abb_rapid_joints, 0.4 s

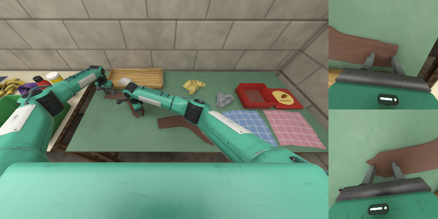R joints 60 -12 -78 58 55 -88 129, 571 187 15, 0 -1 -100, 88 47 0, 50. L joints 70 36 -83 44 82 -75 4, 743 443 15, -1 0 -100, 7 100 0, 50. Torso joints 681. Base. Head 0 54. Camera 129 3 661, 58 0 -82, 0 -100 0
T_ROB_R: MoveAbsJ [59.7,-12.0,-78.3,57.5,55.0,-88.3,129.1], vmax, fine, tool0;
T_ROB_R: g_MoveTo 49.9;
T_ROB_L: MoveAbsJ [69.7,36.3,-82.9,44.3,81.9,-74.9,3.9], vmax, fine, tool0;
T_ROB_L: g_MoveTo 50.0;
Set_torso [680.8];
Set_base [0.0,0.0,0.0];
Set_head [0.1,54.3];

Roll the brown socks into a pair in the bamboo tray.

T_ROB_R: MoveAbsJ [59.4,-12.3,-78.4,56.6,54.9,-87.8,128.7], vmax, fine, tool0;
T_ROB_L: MoveAbsJ [69.4,35.5,-82.8,42.8,82.0,-74.6,3.1], vmax, fine, tool0;
Set_base [0.0,0.2,0.0];
